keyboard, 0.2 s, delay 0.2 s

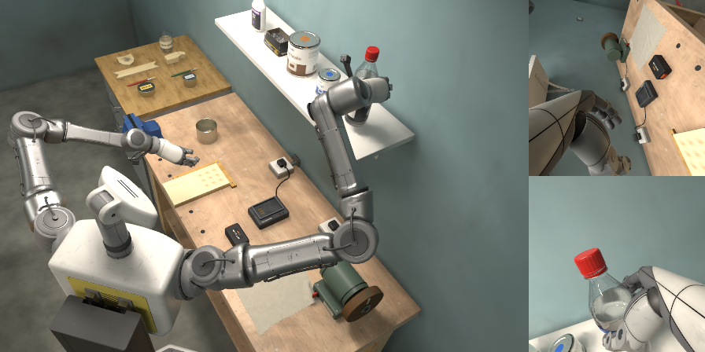R 306 758 1038, -11 58 81, 99 1 13, 59, tips 13 15 134, 25 89 135, 7 92 135, -11 90 131. L -257 1256 1223, 39 64 66, -85 -3 53, 55, tips 13 -15 134, 25 -86 135, 7 -86 135, -11 -44 71. Camera 1566, 3 74 67, 100 -3 0

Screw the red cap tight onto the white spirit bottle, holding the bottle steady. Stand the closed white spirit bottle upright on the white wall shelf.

R> r1 s1 x15 L> x1
